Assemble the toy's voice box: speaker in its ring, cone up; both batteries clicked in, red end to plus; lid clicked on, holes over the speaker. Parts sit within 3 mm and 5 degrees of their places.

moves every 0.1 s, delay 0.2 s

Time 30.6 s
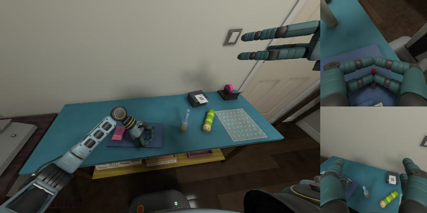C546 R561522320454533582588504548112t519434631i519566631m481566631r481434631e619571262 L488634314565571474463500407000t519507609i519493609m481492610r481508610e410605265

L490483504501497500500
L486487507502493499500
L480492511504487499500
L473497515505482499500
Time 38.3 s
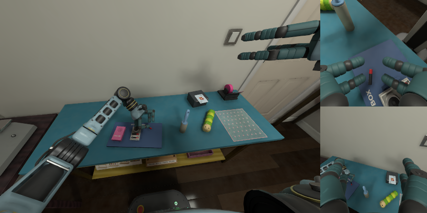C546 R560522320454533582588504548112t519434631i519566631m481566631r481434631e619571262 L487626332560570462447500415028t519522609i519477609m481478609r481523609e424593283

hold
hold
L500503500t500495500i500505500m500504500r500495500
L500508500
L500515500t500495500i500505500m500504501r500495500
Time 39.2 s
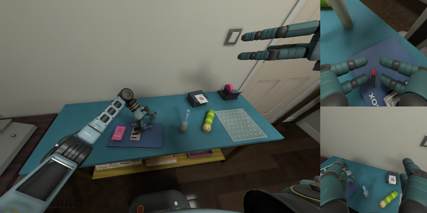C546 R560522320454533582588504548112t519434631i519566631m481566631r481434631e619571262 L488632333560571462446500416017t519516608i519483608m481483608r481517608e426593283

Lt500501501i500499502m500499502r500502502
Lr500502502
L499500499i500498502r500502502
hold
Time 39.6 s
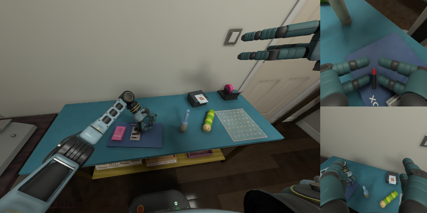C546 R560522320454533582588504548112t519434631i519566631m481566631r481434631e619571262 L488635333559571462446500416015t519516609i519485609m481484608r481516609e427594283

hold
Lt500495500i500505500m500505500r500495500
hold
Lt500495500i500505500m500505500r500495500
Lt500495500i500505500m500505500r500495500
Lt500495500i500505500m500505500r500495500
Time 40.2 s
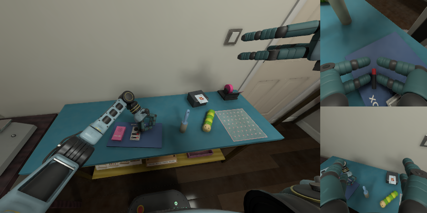C546 R560522320454533582588504548112t519434631i519566631m481566631r481434631e619571262 L488635333559571462446500416007t519511609i519488609m481488609r481512609e427594283

Lt500495500i500505500m500505500r500495500
Lt500496500i500505500m500505500r500495500
Lt500499500i500502499m500502499r500498499
L499497499t500500499i500502498m500502498r500498498
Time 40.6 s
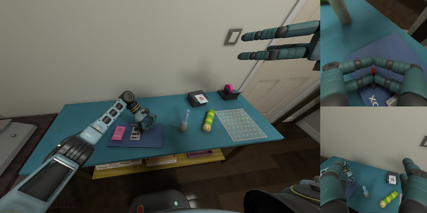C546 R560522320454533582588504548112t519434631i519566631m481566631r481434631e619571262 L488635333559571462446500416000t519506609i519493610m481492610r481508610e426594283

L499493498
L497487497
L495481495t500499499
L493480493500498500500
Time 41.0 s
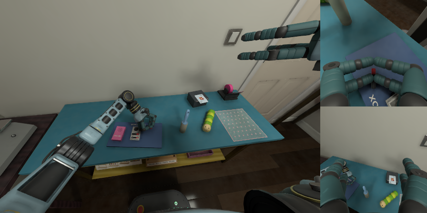C546 R561522320454533582588504548112t519434631i519566631m481566631r481434631e619571262 L488633333559571462446500416000t519507609i519493609m481492609r481508609e426594283

L491484492500496500500
L487490489499491500500
L482495485499485500500
L477497481499479499500
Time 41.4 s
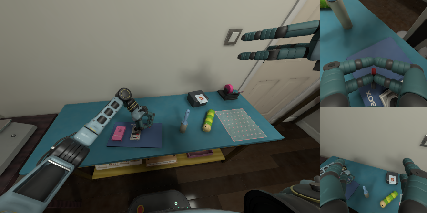C546 R560522320454533582588504548112t519434631i519566631m481566631r481434631e619571262 L485628331561571465449500414000t519507609i519493609m481492609r481508609e421595280

L473499477500473499500
L471500476500471499500e453516449
L472500476500474499500
L476499479499479499500
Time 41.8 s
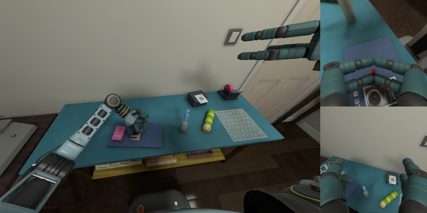C546 R560522320454533582588504548112t519434631i519566631m481566631r481434631e619571262 L478628325568571482474500403000t519507609i519493609m481492609r481508609e407602267

L482499484499486499500
L488500489
hold
L497500497500499500500
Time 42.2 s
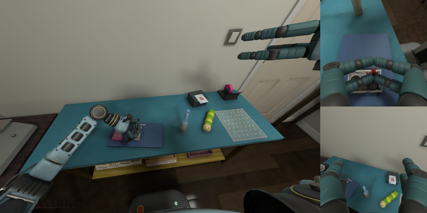C546 R561523323453533582587504548112t519434631i519566631m481566631r481434631e620572265 L472629322571571496494500400000t519507609i519493609m481492609r481508609e399604257

hold
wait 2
L499503499
L499506498
L499509498
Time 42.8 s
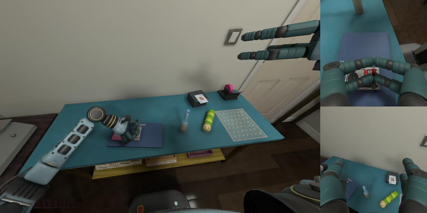C546 R561523323453533582588504548112t519434631i519566631m481566631r481434631e620572265 L471629321571571496495500400000t519507609i519493609m481492609r481508609e398604256

L499511498
L500511499
L500509499
L500506499
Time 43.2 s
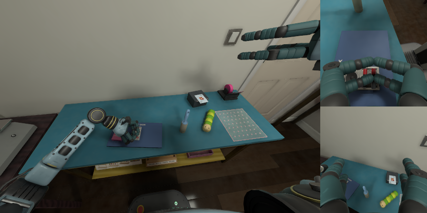C546 R561523323453533582588504548112t519434631i519566631m481566631r481434631e620572265 L471632321571571496495500400000t519507609i519493609m481492609r481508609e399605255

hold
hold
hold
L499497499
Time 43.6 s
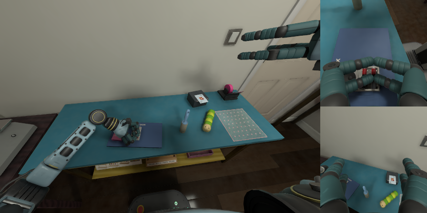C546 R561523323453533582588504548112t519434631i519566631m481566631r481434631e620572265 L471634321571571496495500400000t519507609i519493609m481492609r481508609e399605255

L500493499t500501500i500500499m500501499r500499499
Lt500503501i500498500m500499500r500501500
Lt500504500i500496500m500497500r500503500
Lt500503500
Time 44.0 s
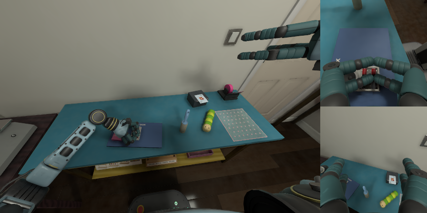C546 R561524323453533582588504548112t519434631i519566631m481566631r481434631e620572265 L471633321571571496495500400000t519507609i519493609m481492609r481508609e399605255

hold
hold
hold
L499499499t500495500i500505500m500505500r500495500
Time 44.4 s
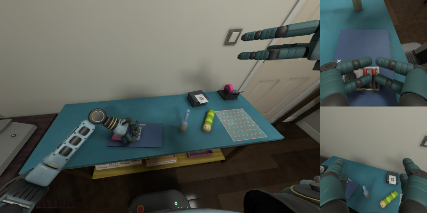C546 R561523323453533582588504548112t519434631i519566631m481566631r481434631e620572265 L471632321571571496495500400005t519511609i519489609m481489609r481511609e399605255

hold
Lt500495500i500505500m500505500r500495500
Lt500499499i500502499m500502499r500498499
Lt500498499i500503498m500503498r500497498
L500502500
L500504500t500498499
L500508499
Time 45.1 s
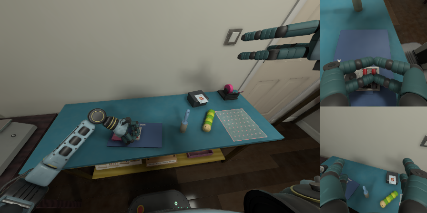C546 R561523323453533582588504548112t519434631i519566631m481566631r481434631e620572265 L471632321571571496494500400000t519506609i519493609m481494609r481507609e399605255

L500511499
L499512499
L499511499
hold
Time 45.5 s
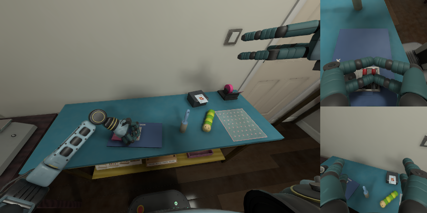C546 R561523322453533582588504548112t519434631i519566631m481566631r481434631e620572265 L471634321571571496495500400000t519506609i519493609m481494609r481507609e399605255

hold
L499504500t500499499
L499500500i500502498
L499495499
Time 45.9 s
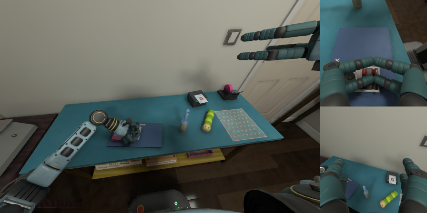C546 R560521321453533582587504549112t519434631i519566631m481566631r481434631e619570264 L470632319570571497495501400000t519506609i519493609m481493608r481507608e398603253

L499492499
L500492499
hold
hold
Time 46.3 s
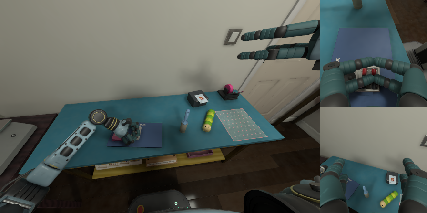C546 R561523323453533582588504548112t519434631i519566631m481566631r481434631e620572265 L471633321570571496495500400000t519506609i519493609m481494609r481506609e399605255

hold
hold
L499495499t500500499i500501499
L499491499t500503499i500498499m500499499r500501499
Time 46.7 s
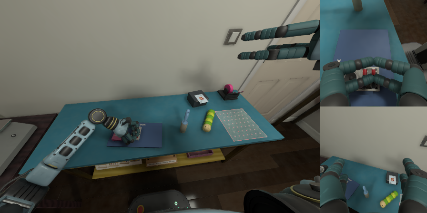C546 R561523323453533582588504548112t519434631i519566631m481566631r481434631e620572265 L471632321571571496495500400000t519506609i519493609m481494609r481506609e399605255

L499483499t500509500i500492500m500492500r500508500
L500478499t500512500i500488500m500488500r500511500
L500478500t500509501i500490501r500510501
L500482499r500506500
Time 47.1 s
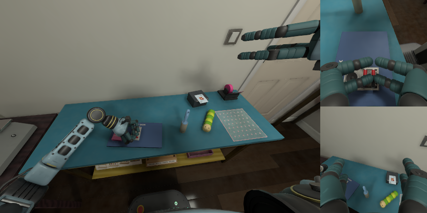C546 R561523323453533582588504548112t519434631i519566631m481566631r481434631e620572265 L471628321571571496495500400011t519514609i519487609m481488609r481512609e398604256

L500488499
Li500499500
hold
hold
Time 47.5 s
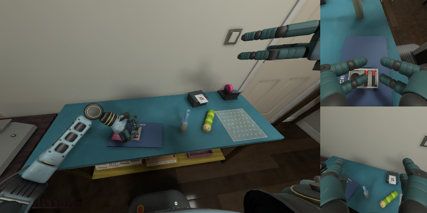C546 R561523323453533582588504548112t519434631i519566631m481566631r481434631e620572265 L471624321571571496495500400021t519518609i519482609m481482609r481518609e398603257

Li500501500
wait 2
Lt500505507i500495507m500495507r500505507
L499500499t500519518i500480519m500480519r500520519
Lt500535521i500463522m500463522r500537522
Lt500539514i500462516m500462516r500538516
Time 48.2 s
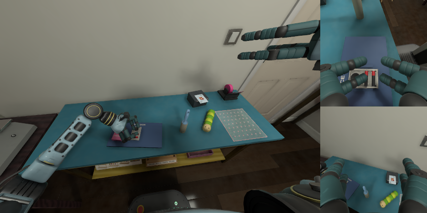C546 R561523323453533582588504548112t519434631i519566631m481566631r481434631e620572265 L471623321571571496494500400032t519525618i519477617m481476616r481524616e398603257

Lt500526505i500469505m500469505r500531505
hold
Lt500505499
hold
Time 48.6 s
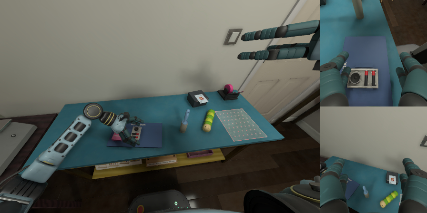C546 R561523323453533582588504548112t519434631i519566631m481566631r481434631e620572265 L471623321571571496495500400109t519563632i519437632m481436632r481563632e398603257

L499500500500499500500t500496500i500506500m500506500r500494500
L497500500500497500500t500488500i500512500m500512500r500488500
L494500501500494500500t500488500m500512500r500488500
L488500502500487499500t500489500i500511500m500511500r500489500
L483500503500480499500t500499500i500503500m500503500r500497500
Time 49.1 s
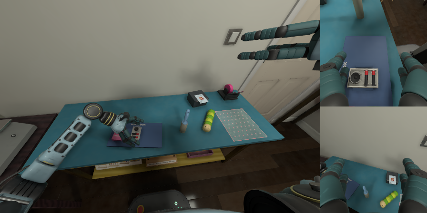C546 R561523323453533582588504548112t519434631i519566631m481566631r481434631e620572265 L471624321571571497496500400098t519557632i519443632m481442631r481557631e397603256

L479501504500472499500t500490501i500516501m500516501r500484501
L478501505501466499500t500497500i500504500m500504500r500496500
L478501505501462499500i500502499m500503499
L478500504501461499500t500493499i500512499m500512499r500488499
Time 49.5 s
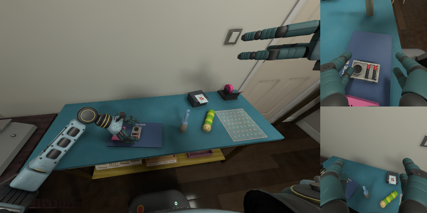C546 R561523323453533582587504548112t519434631i519566631m481566631r481434631e620572265 L466624323570570513519499402077t519547632i519454632m481453632r481546632e392602247

L479500504501460499500t500501499i500498499m500499499r500502499
L479500504501460499500
L479500504501460499500m500493500
L479500504501460499500r500504500
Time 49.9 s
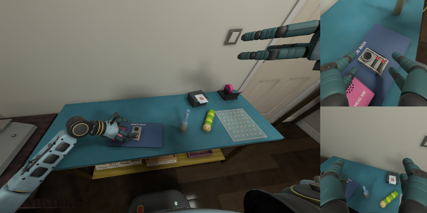C546 R561523323453533582587504548112t519434631i519566631m481566631r481434631e620572265 L458624326558570542559500419070t519545631i519458631m481458631r481542631e389602236

L478500504502460499500
L477500505502460499500
L476501504501463500500
L477501504501467500500
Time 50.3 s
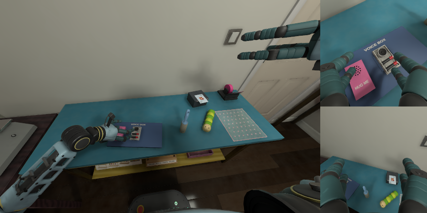C546 R561523323453533582588504548112t519434631i519566631m481566631r481434631e620572265 L451625328536569563587500451079t519548631i519453631m481453631r481547631e392606230

L481501503501475500500
L486500502501482500500
L491500501
hold
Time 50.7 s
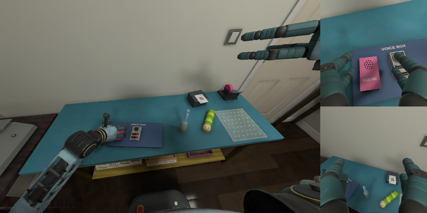C546 R561523323453533582588504548112t519434631i519566631m481566631r481434631e620572265 L444625330513568572599500483079t519548631i519453631m481452631r481548631e399611228

hold
hold
hold
L500504499t500494500i500506500m500504500r500495500
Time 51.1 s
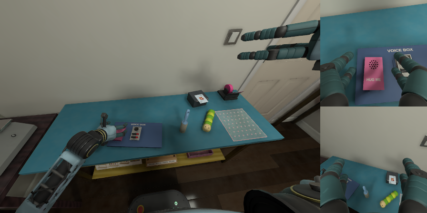C546 R561523323453533582588504548112t519434631i519566631m481566631r481434631e620572265 L442625330508568573599500489079t519548631i519453631m481452631r481548631e400612228

L500508500
L500515500499500501500t500494500m500504500
L500519500t500495500i500505500m500504500r500495500
L500519500t500497500m500504500r500495500
L501515500m500505500
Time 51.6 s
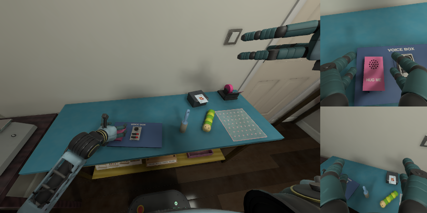C546 R561523323453533582588504548112t519434631i519566631m481566631r481434631e620572265 L442628330508568573599500489067t519541631i519458631m481456631r481543631e401613227

L501510499500499500500t500496500i500506500m500505500r500495500
L500505499t500499500i500501500m500502500r500499500
hold
Lt500502500
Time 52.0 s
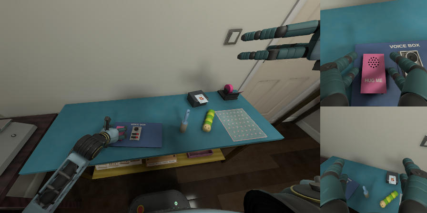C546 R561523323453533582588504548112t519434631i519566631m481566631r481434631e620572265 L442633330507568573599501490059t519538631i519462631m481461631r481538631e402613226

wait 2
Lt500495500i500505500m500505500r500495500
hold
Lt500495500i500505500r500495500
Lt500495500i500505500m500505500r500495500
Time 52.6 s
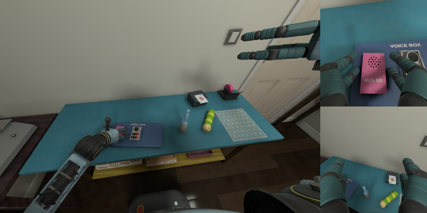C546 R561523323453533582588504548112t519434631i519566631m481566631r481434631e620572265 L442633330507568573600501490057t519537631i519463631m481463631r481537631e402614225

Lt500495500i500504500m500505500r500495500
Lt500494499i500510498m500510498r500490498
Lt500487497i500521495m500521495r500479495
Lt500484496i500525493m500527492r500473492
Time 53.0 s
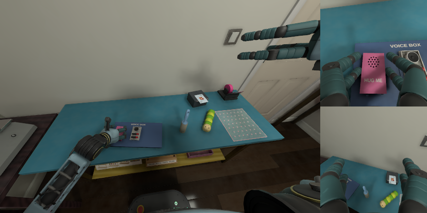C546 R561523323453533582588504548112t519434631i519566631m481566631r481434631e620572265 L442633330507568573600501490045t519530631i519469631m481467631r481532631e402614225

L500497499t500504501i500494501m500502500r500499500
L500492499i500486504r500499500
L502485499t500511503
L505478500m500503500r500497500
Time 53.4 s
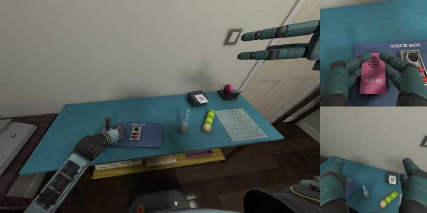C546 R561523323453533582588504548112t519434631i519566631m481566631r481434631e620572265 L442633330507568573600501490024t519523629i519483628m481468631r481531631e402614226

L512478500m500504500r500496500
L521482500500499500500
L530489500500498499500m500505500r500495500
L538495500500497499500e525513519
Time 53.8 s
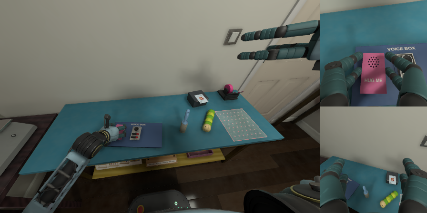C546 R561523323453533582588504548112t519434631i519566631m481566631r481434631e620572265 L445627330507568573600501490043t519530631i519471631m481468631r481532631e404615229

L537498500m500506499r500494499
L531500500
L520500500500499499500
L511499499m500507499r500493499
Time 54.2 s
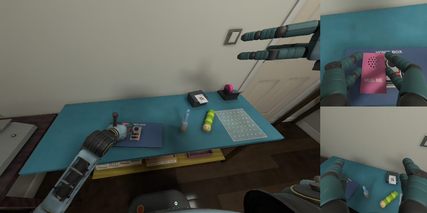C546 R561524323453533582588504548112t519434631i519566631m481566631r481434631e620572265 L456625331505568573600500493043t519530631i519471631m481468632r481532632e412619235

hold
hold
L500500499m500508499r500492499
Lm500508498
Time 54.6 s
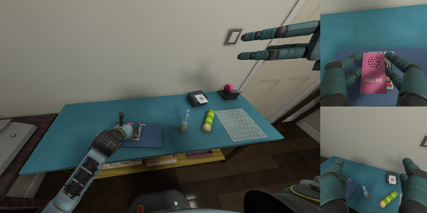C546 R560522321454533582588504548112t519434631i519566631m481566631r481434631e619571262 L459624329505568573600499493043t519530631i519471631m481468632r481532631e413618235

Lr500492498
Lm500509498r500491498
hold
L499500499
Lr500491498
Lm500510498r500490498
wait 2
L503501500m500511498r500489498
L508503500
L514506500501500500500
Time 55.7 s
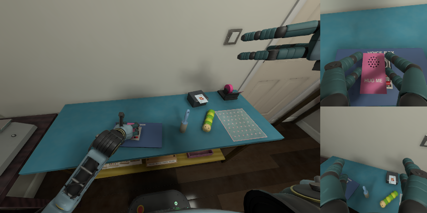C546 R561522321454533582588504548112t519434631i519566631m481566631r481434631e619571262 L459624329506568573600499493043t519530631i519471631m481469631r481531631e413618235

L517508500
L515510499m500512498r500488498
L509511499
L504511499
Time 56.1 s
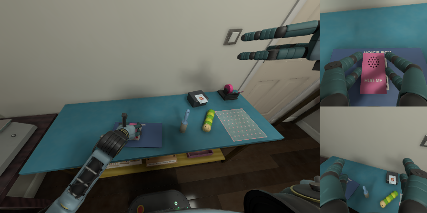C546 R561522321454533582588504548112t519434631i519566631m481566631r481434631e619571262 L463626329505568573600499493043t519530631i519471631m481469631r481531631e416619235

L501510499500500500500m500513498r500487498
L500507499
hold
hold
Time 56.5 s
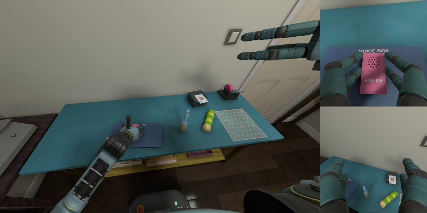C546 R560522321454533582588504548112t519434631i519566631m481566631r481434631e619571262 L465629329505568573600500493043t519530631i519471631m481469631r481531631e417620234

Lr500486498
Lm500514497
hold
Lt500506500i500493500m500508498r500492498
Lt500514500i500485500m500498500r500502500
Lm500496500r500504500
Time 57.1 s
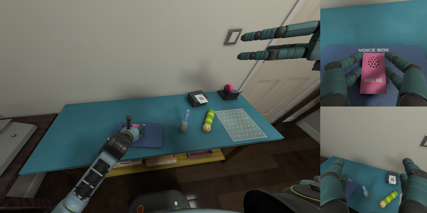C546 R560522321454533582588504548112t519434631i519566631m481566631r481434631e619571262 L465630329505568573600500493045t519531631i519470631m481469631r481531631e417620234

Lm500494500r500506500
Lm500493500r500507500
Lm500492500r500508500
Lm500493500r500507500
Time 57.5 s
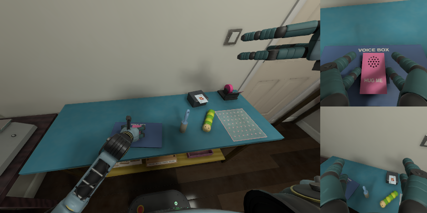C546 R560522321454533582588504548112t519434631i519566631m481566631r481434631e619571262 L465630329505568573600500493071t519544631i519457631m481463631r481536631e417620234

hold
L499498500
L499494500
L498489499
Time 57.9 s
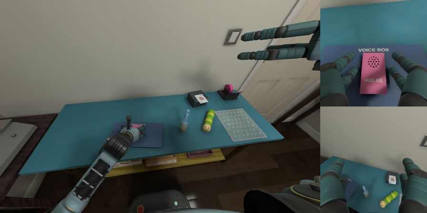C546 R561522321454533582588504548112t519434631i519566631m481566631r481434631e619571262 L465630329505568573600500493071t519544631i519456631m481457631r481543631e417620234

L494487499e496498505
L488487499e491497503
L478491499e484494498
L470495499e479492492
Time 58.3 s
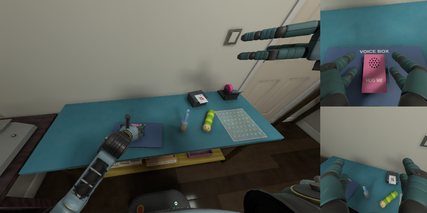C546 R561522321454533582588504548112t519434631i519566631m481566631r481434631e619571262 L464627329505568573600500493071t519544631i519456631m481457631r481543631e416619235

L471501499e480492490
L478505499
L487510499
L493512499
